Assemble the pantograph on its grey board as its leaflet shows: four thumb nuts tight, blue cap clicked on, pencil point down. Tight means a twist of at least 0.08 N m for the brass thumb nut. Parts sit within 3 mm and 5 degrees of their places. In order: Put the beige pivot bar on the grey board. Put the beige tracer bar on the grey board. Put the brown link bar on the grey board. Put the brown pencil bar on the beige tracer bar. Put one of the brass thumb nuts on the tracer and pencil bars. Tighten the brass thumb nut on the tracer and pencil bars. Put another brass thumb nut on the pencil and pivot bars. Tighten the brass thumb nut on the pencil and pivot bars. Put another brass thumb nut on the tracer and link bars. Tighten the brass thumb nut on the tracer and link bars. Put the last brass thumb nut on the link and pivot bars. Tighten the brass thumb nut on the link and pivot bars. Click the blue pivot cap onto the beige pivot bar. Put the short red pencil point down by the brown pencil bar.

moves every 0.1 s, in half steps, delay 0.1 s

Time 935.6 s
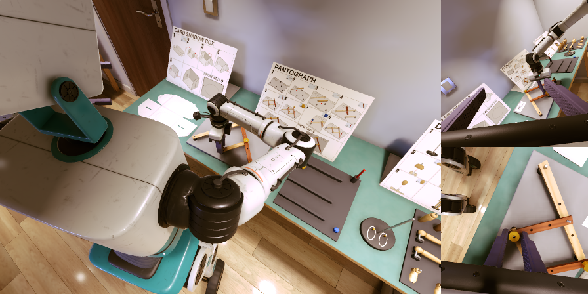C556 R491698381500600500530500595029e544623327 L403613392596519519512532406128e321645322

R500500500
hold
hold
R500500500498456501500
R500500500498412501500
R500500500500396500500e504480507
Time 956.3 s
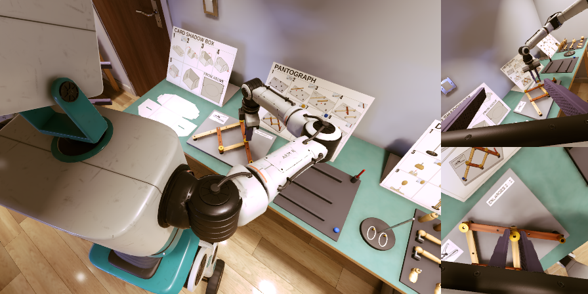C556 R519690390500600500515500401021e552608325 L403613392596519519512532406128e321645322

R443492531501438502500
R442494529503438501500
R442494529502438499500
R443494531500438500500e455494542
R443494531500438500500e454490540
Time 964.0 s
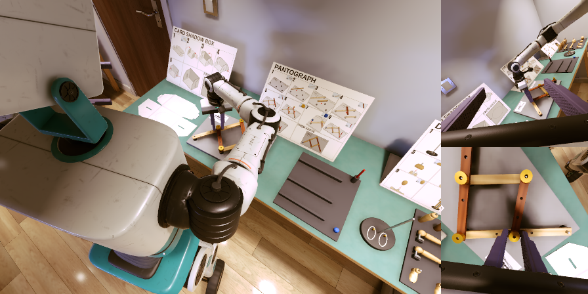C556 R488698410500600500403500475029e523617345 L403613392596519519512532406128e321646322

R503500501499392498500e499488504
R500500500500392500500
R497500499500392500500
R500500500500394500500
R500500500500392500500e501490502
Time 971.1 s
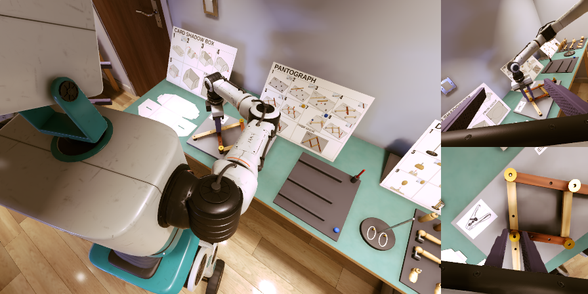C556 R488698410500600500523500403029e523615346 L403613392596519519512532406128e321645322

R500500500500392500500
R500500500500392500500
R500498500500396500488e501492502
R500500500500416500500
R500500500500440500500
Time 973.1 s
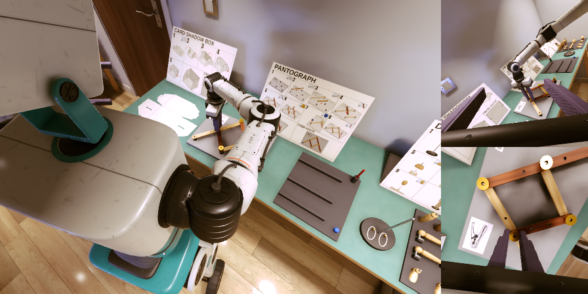C556 R488698410500600500458500409022e523615346 L403613391596519519512532406128e321646322

R500500500500608500500
R500500500500608500500
R500500500500608500500e498504501
R500500500500608500500
R500500500500608500500
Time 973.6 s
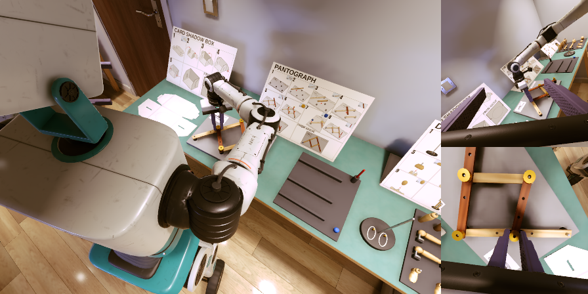C556 R488698410500600500400500501022e523618345 L403613392596519519512532406128e321646322

R500500500500608500500
R500500500500608500500e499506498
R500500500500608500500
R500500500500608500500
R500500500500608500500
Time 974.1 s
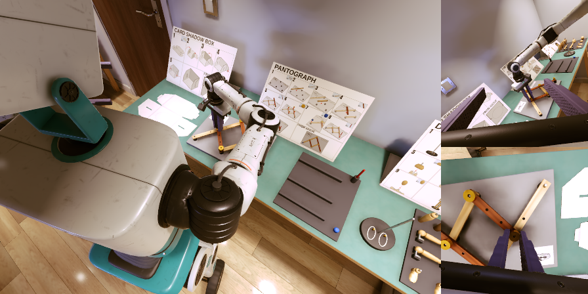C556 R488698410500600500442500581022e523620344 L403613392596519519512532406128e321646322

R500502500500608500500e497506499
R500502500500608500500
R500502500500604500510
R498502501500584500507
R498502501500560500500
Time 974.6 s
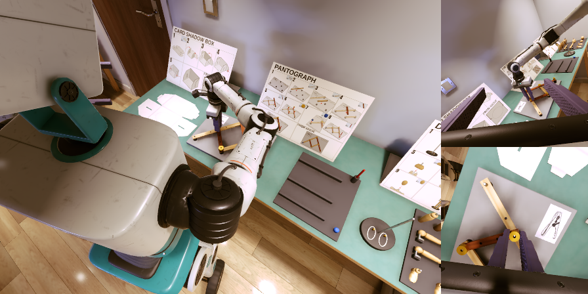C556 R488698410500600500540500592022e522623344 L403613391596519519512532406128e321645322

R498502501500532500500
R500500500
hold
hold
hold
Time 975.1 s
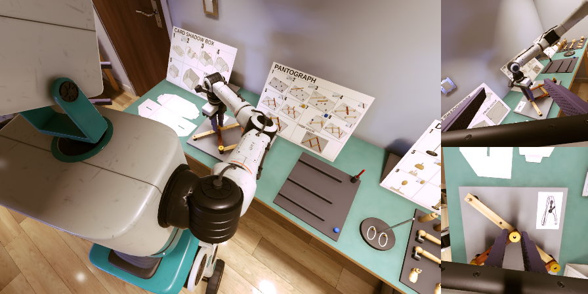C556 R488698410500600500564500576029e521624343 L403613392596519519512532406128e321645322

hold
R500500500500468500500e505490503
R500500500500436500500
R500500500500414500500
R500500500501398502500
R500500500500392500500
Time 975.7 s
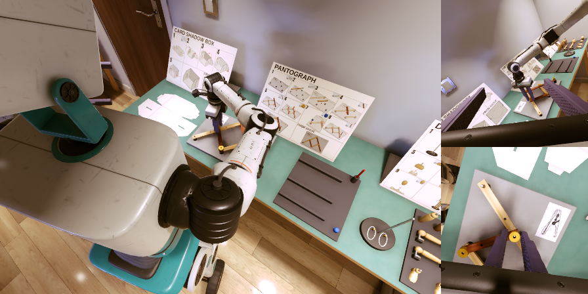C556 R488698410500600500527500596029e522622344 L403613392596519519512532406128e321646322

R500500500500392500500e502484506
R498500501500394500500
R502500499500394500500
R501500497498392501500
R501498502500392500500
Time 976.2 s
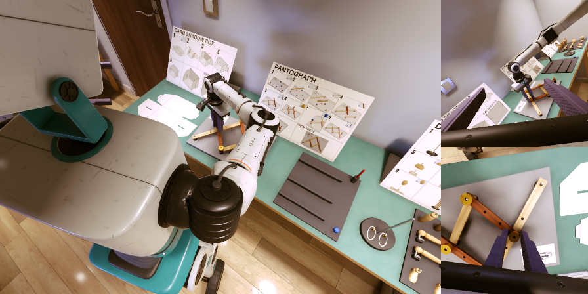C556 R488699410500600500431500572029e523620344 L403613392596519519512532406128e321645322

R498500501500392500500e500486506
R499500498500392500500
R500500500500392500500
R501500502500392500500
R500500500500392500500
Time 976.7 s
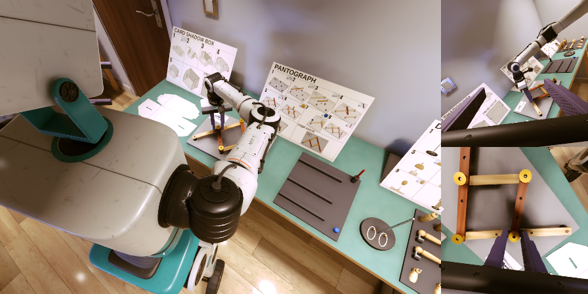C556 R488698410500600500406500466029e523617345 L403613391596519519512532406128e321646322

R500500500500392500500e501488504
R500500500500392500500
R500500500500392500500
R500500500500392500500
R500500500500392500500e501490502
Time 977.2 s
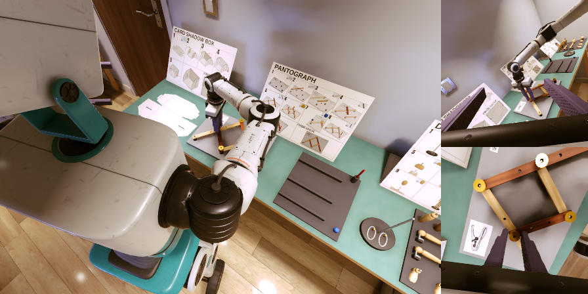C556 R488699410500600499482499402029e523615346 L403613392596519519512532406128e320646322

R500500500500392500500
R500500500500392500500
R498500501501394502500
R500500500501394502500e503492501
R500500500500392500500
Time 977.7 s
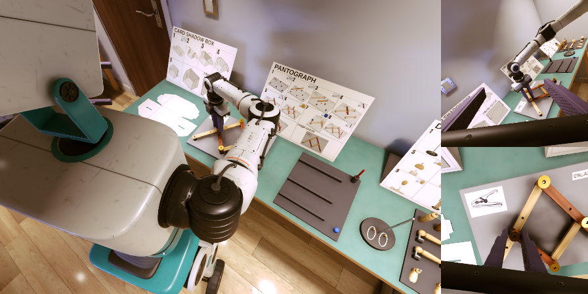C556 R488699410500600500576500434029e523613346 L403613392596519519512532406128e321645322

R501498502502396499487
R500500500500416500500
R502500499500440500500
R500500500500468500500
R500500500500492500500
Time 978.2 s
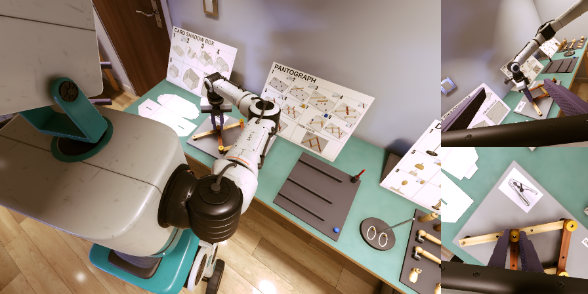C556 R488698410500600500600500504022e523613346 L403613392596519519512532406128e321645322

R500500500500518500492
R500500500500542500500e501496502
R500500500500570500500
R500500500500596500500
R500500500500606500500
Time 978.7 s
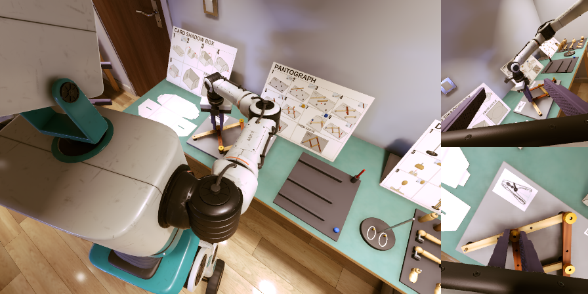C556 R488698410500600500597500477022e523613347 L403613392596519519512532406128e320646322

R500500500500608500500e499504498
R500502500500608500500
R500500500500608500500
R500500500500608500500e498502501
R500502500500608500500
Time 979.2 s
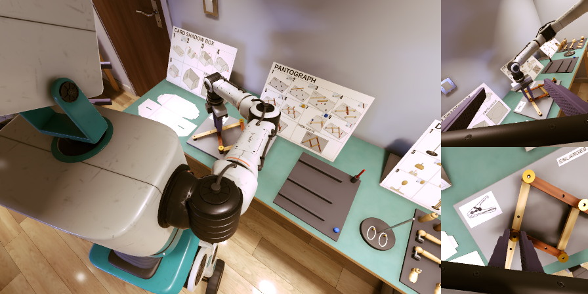C556 R488698410500600500519500402022e523615346 L403613392596519519512532406128e321645322

R500500500500608500500
R500500500500608500500e499504498
R500500500500608500500
R500500500500608500500
R500500500500608500500
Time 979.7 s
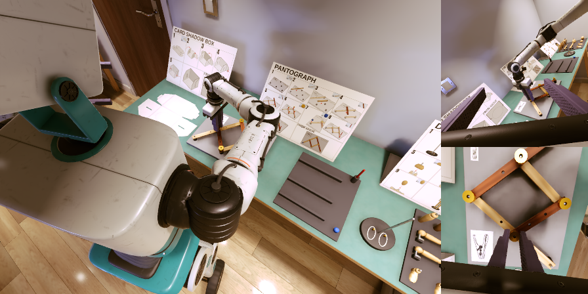C556 R488698410500600500432500427022e523616346 L403613392596519519512532406128e321645322

R500502500500608500500e498504501
R500502500500608500500
R500502500500608500500
R500502500500608500500
R500502500500606500500e499506498
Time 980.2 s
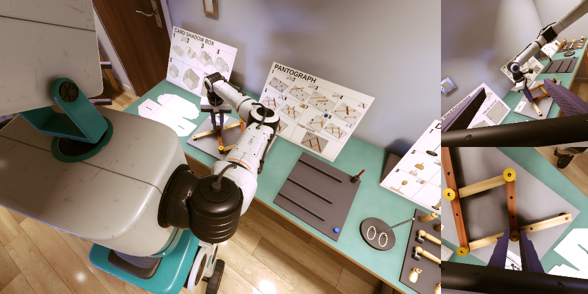C556 R488698410500600500402500522022e523618345 L403613391596519519512532406128e321646322

R500502500500606500500
R500502500500608500500
R500502500500608500500
R500502500502608499500e501506497
R500502500502608499500
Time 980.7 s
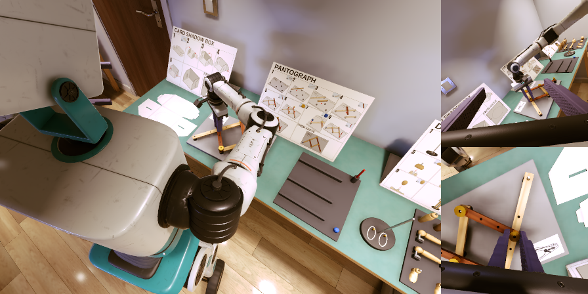C556 R488698410500600500469500595022e522621344 L403613391596519519512532406128e321646322

R500502500500604500510
R500502500500586500507
R500502500500560500500
R498500501500532500500
hold
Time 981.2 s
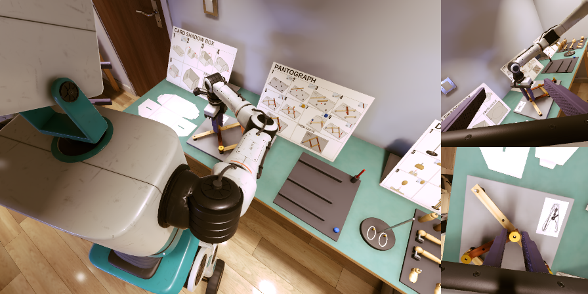C556 R488699410500600500552500585029e521623343 L403613392596519519512532406128e321646322

R500500500
hold
hold
hold
R500498500500454500500e505488503
R500498500500408500500
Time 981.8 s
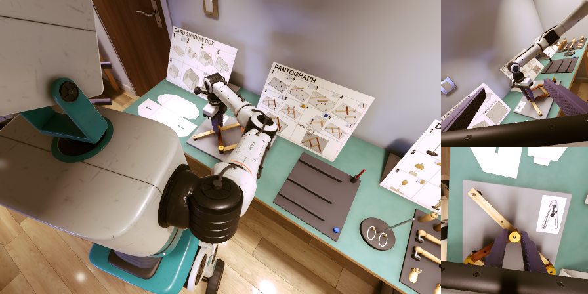C556 R488699410500600500551500586029e521623343 L403613392596519519512532406128e321646322

R500500500501392502500
R500500500500392500500
R500500500500392500500e502486506
R498500501500392500500
R500500500500392500500
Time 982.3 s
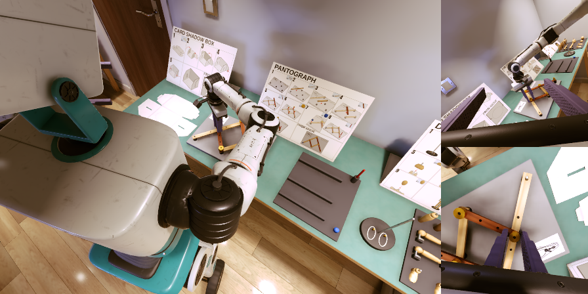C556 R488699410500600500453500588029e522620344 L403613392596519519512532406128e321645322

R502500499500392500500
R502498499500394500500
R500500500500392500500e500486506
R500500500500392500500
R500500500500392500500
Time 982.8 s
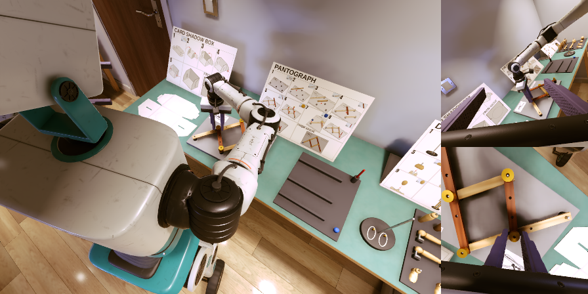C556 R488699410500600500400500503029e523618345 L403613392596519519512532406128e321645322

R500500500500392500500
R500500500499392498500
R500500500499392498500e499488504
R500500500500392500500
R501498502500392500500
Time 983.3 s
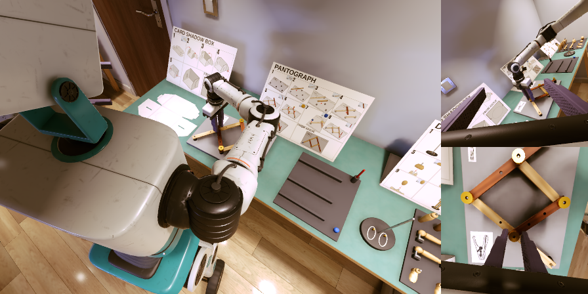C556 R488699410500600500447500415029e523616346 L403613392596519519512532406128e321646322

R500498500500394500500
R500500500500394500500e501490502
R500500500500392500500
R500500500500392500500
R498500501500392500500
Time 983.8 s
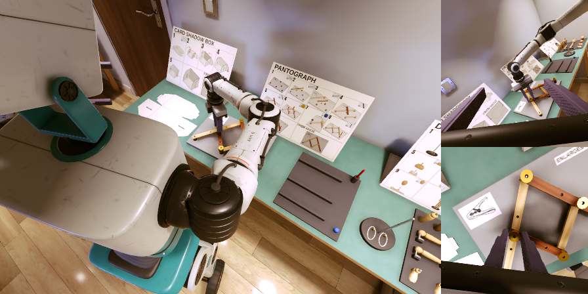C556 R488698410501600500546500411029e523614346 L403613391596519519512532406128e321645322

R500500500500392500500
R500500500500394500500e503490501
R500500500500406500500
R500498500500424500500
R500500500500456500500
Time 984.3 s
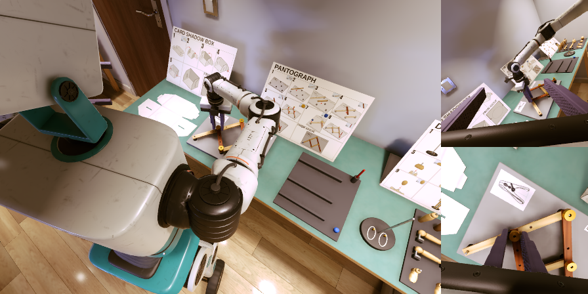C556 R488698410501600500599499487029e523612347 L403613392596519519512532406128e321645322

hold
hold
R500500500498502501488
hold
R497500499500500500500
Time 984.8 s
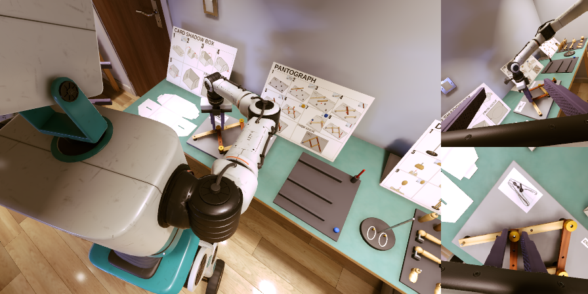C556 R488698410500600500600500499029e523612347 L403613392596519519512532406128e321645322

hold
R500500500
R500500500500500500492
R500500500500504500500
R500500500500526500500
R500500500500552500500
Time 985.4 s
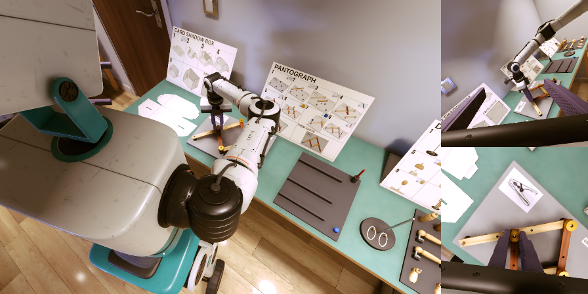C556 R488698410500600500600500498021e523612347 L403613392596519519512532406128e321645322

R500500500500578500500e500502500
R500500500500598500500
R500502500500606500500
R500502500500608500500e501500497
R500502500500608500500
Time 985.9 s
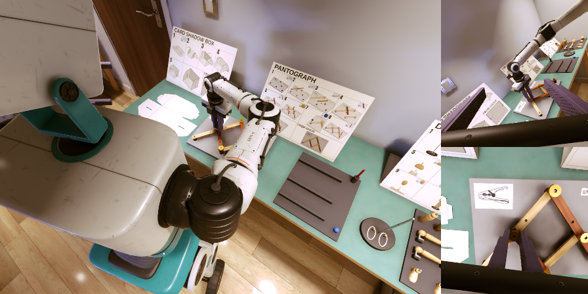C556 R488698410500600500570500429022e523614346 L403613392596519519512532406128e321646322

R500502500500608500500
R500502500500608500500
R500502500500608500500e498504501
R500502500500608500500
R500502500500608500500
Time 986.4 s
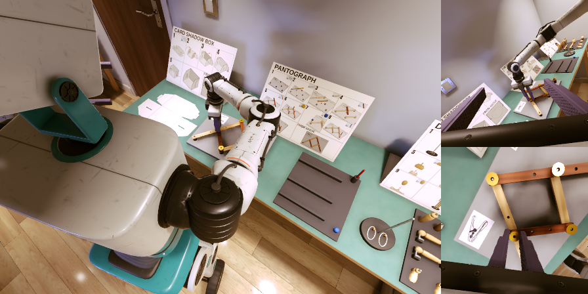C556 R488698410500600500473500404022e523615346 L403613391596519519512532406128e321645322

R500502500500608500500
R500502500500608500500e498504501
R500502500500608500500
R500502500500608500500
R500502500500608500500
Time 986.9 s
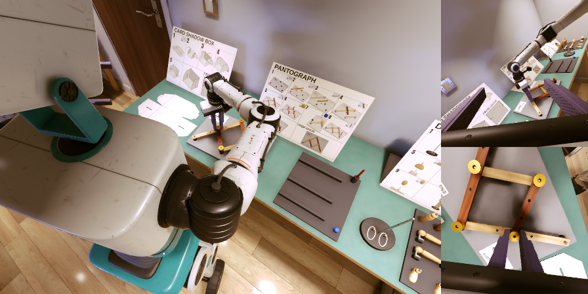C556 R488698410500600500403500474021e523617345 L403613391596519519512532406128e321645322

R500502500500608500500e499506498
R500502500500608500500
R500502500500606500500
R500502500500608500500
R500502500500608500500e499506498
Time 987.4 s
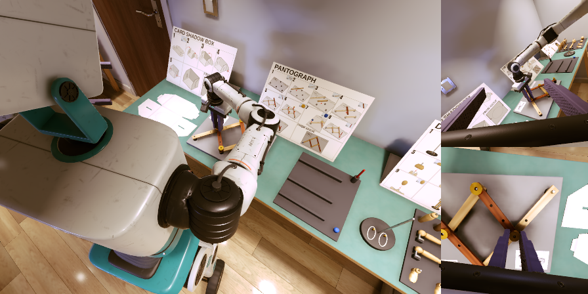C556 R488698410500600500429500570021e523619345 L403613391596519519512532406128e321646322

R500502500500608500500
R500502500500604500500
R500502500501586502490
R501502502500562500490
R501500502500534500500
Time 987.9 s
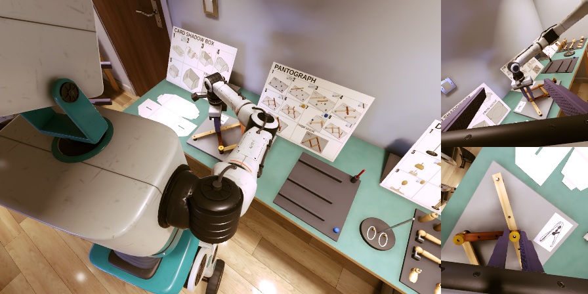C556 R488699410500600500517500599022e522622344 L403613391596519519512532406128e320646322

hold
hold
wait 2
R500500500500502500510
R500500500500502500509
hold
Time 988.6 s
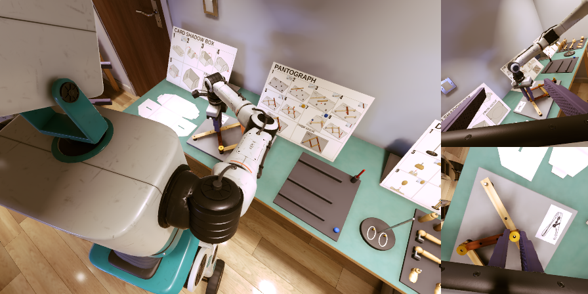C556 R488699410500600500531500595030e522622344 L403613392596519519512532406128e320646322

hold
hold
hold
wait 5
R500482500e507486502
R500466500500500500497
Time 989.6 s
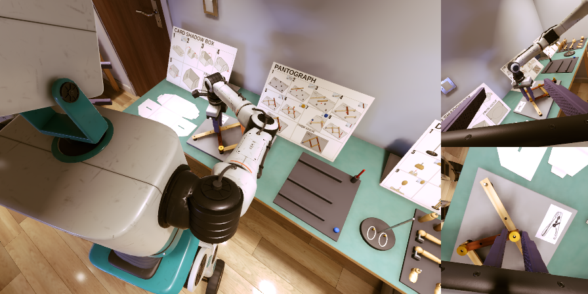C556 R488699410500600500531500595031e522623344 L403613392596519519512532406128e321646322

R505468496501496502500
R512482486501490504500
R524492471502478506500
R535498457501466510500
R546500441500456515500
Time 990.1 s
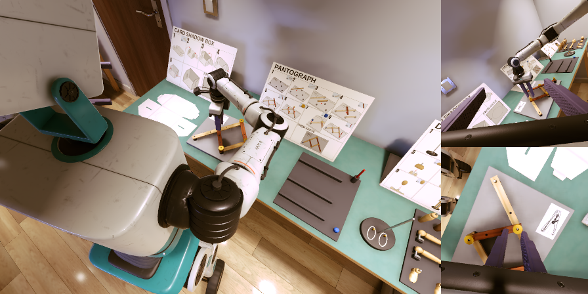C556 R491692405496600501519499598028e533621338 L403613392596519519512532406128e321646322

R557500429499448517500
R561500422498442520500
R562498419496440520500e563490434
R562498417492440520500
R564498419491440518500
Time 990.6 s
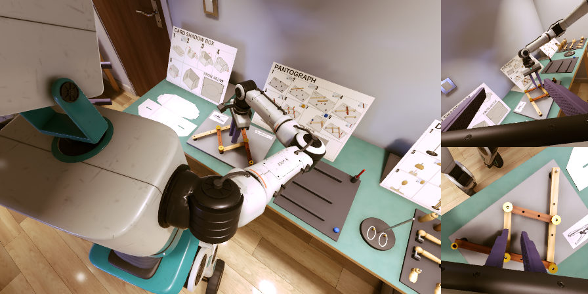C556 R506692387482598496472499596028e550620322 L403613391596519519512532406128e321646322

R566500416488440516500
R566498416486440515500
R567498415485440513500
R569498415485440511500
R571498414482442510500
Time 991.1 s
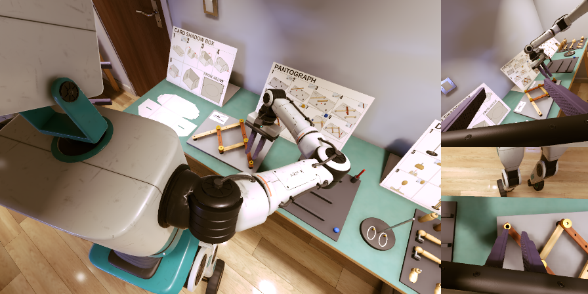C556 R524691364476593473424499565028e558618310 L403613392596519519512532406128e321646322

R572496416482440508500
R574496417481440506500e512484484
R576496417480440502500e513482481
R576496417481440500500e514484477
R577496419481440500500e515476476
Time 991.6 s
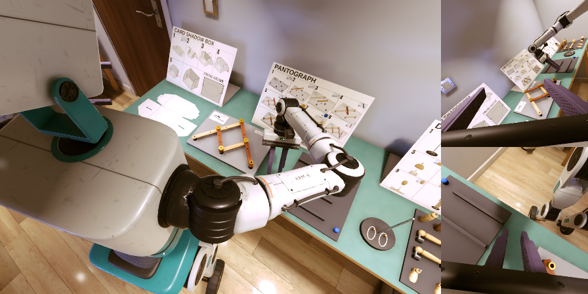C556 R545691340492585448401500514028e562615304 L403613392596519519512532406128e321646322

R578496421480440498500e516474470
R578494423480440496500e514482464
R579494424481442493500
R581496426482442491500
R581496426484440488500
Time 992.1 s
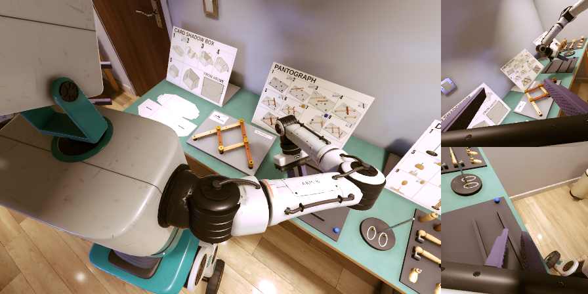C556 R566689318528574439409500458028e566609293 L403613392596519519512532406128e321645322

R578496429486442488500
R572496437488446487500
R564496444489450487500
R550502459493462490500
R533510473496474493500
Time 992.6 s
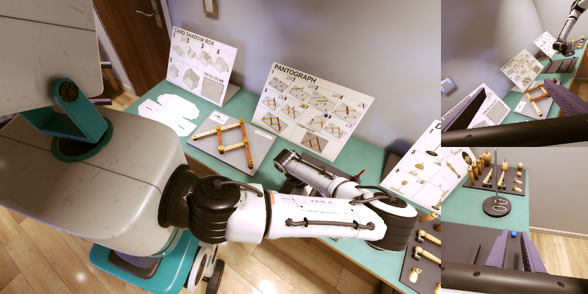C556 R587688299566561456444500417028e568604273 L403613392596519519512532406128e321645322

R519524486498486494500
R508534493499494498500
R502524499
hold
R500500500
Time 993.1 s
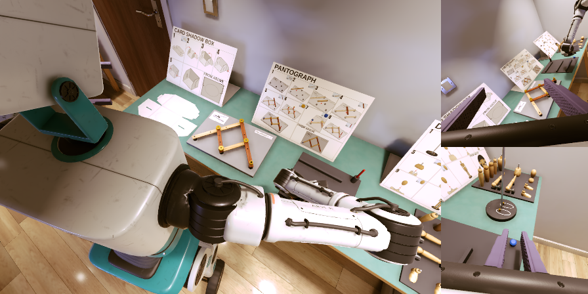C556 R592694295573557464456499410028e568605270 L404613392596519519512532406128e321645322

hold
hold
hold
R503508497
R508516493
R514526491
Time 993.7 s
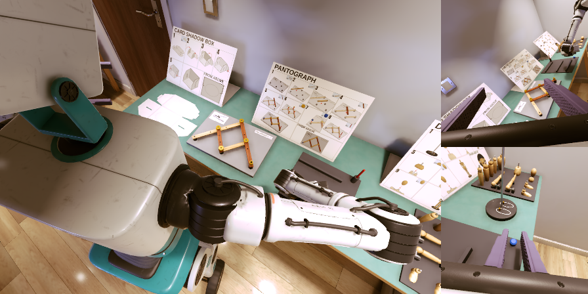C556 R593695294573558464456500410028e568605270 L403613392596519519512532406128e321645322

R516532491
R512528492
R505520496
R501518497
R500518500502500499473
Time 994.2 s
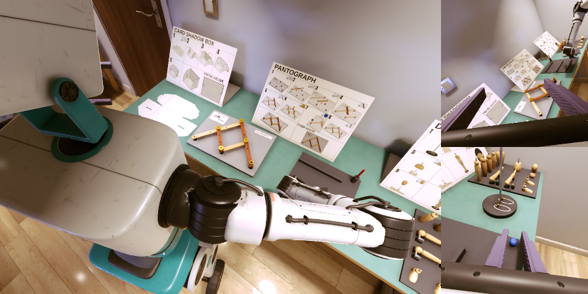C556 R596702293573557463456500410028e568607272 L403613392596519519512532406128e321645322

R500514500
R500508500500500500500
R500504500
hold
hold
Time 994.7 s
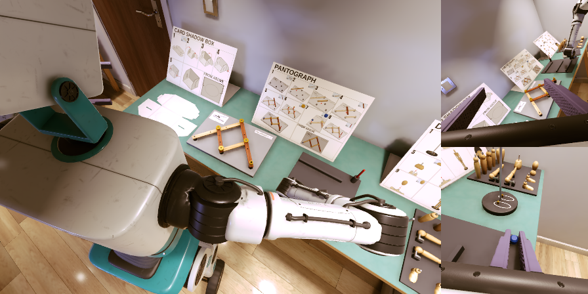C556 R596705293573557464456500410017e567609273 L403613392596519519512532406128e321645322

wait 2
R500488500
R498470501
R494452506500498500500
R485442513499494498500
R469454529499486498500
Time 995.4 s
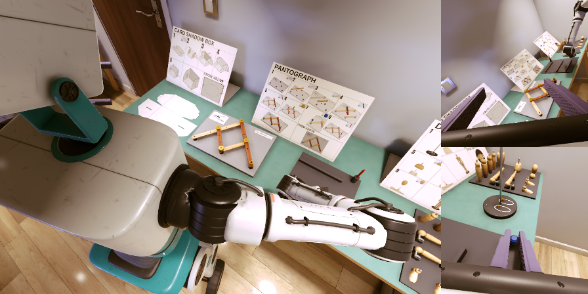C556 R595699293573558465456500410017e568606270 L404613392596519519512532406128e321645322

R453474542499478498500
R435486561499472498500
R422492571498466501500e499526555
R415494575498464501500
R414494578500462500500
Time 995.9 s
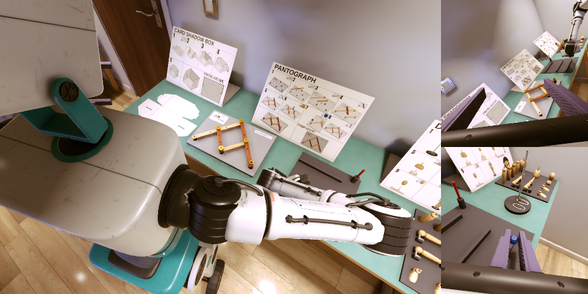C556 R578691309581557485482500402017e567610279 L403613392596519519512532406128e321645322

R412496579500462500500
R411496577500464500500e481532584
R416496571500466500500e477504612
R425494566500468500500e467482628
R425494566500468500500e457476627
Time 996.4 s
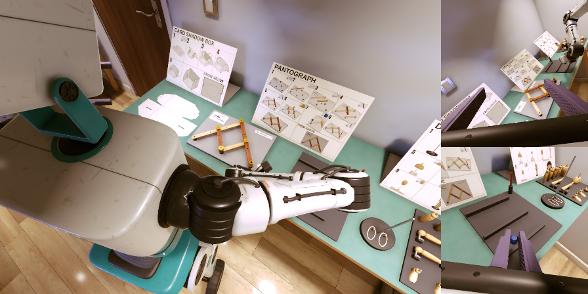C556 R555690328581557511514500401017e563615299 L404613391596519519512532406128e321645322

R418494570500466500500e445480618
R411494575498464501500e436488602
R407494578498464501500e434496584
R407494578501464502500e442496567
R405494579501462502500
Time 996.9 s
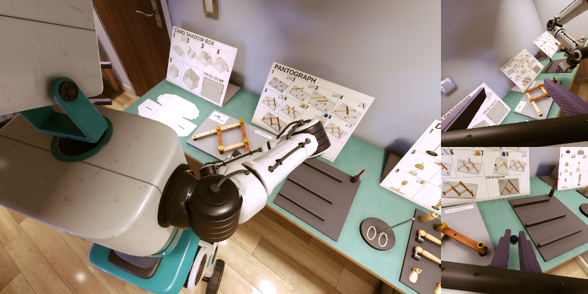C556 R532688348573557537546499411017e547612329 L403613392596519519512532406128e321645322

R405494577500460500500
R404492575500462500500
R404492575501462502500
R404494575501462502500
R404494575501462502500
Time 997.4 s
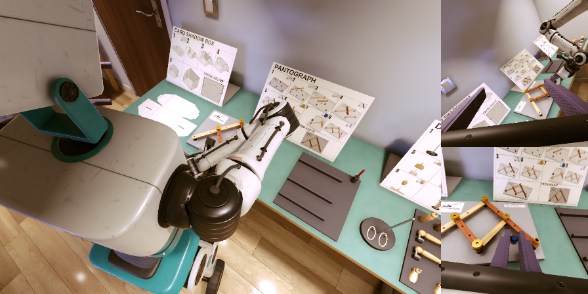C556 R505686370555557561575499433017e531609343 L403613392596519519512532406128e321646322

R402492575501460502500e457468529
R402494573499460503500
R403494571498462501500
R406492568500462500500
R413494563501464502500
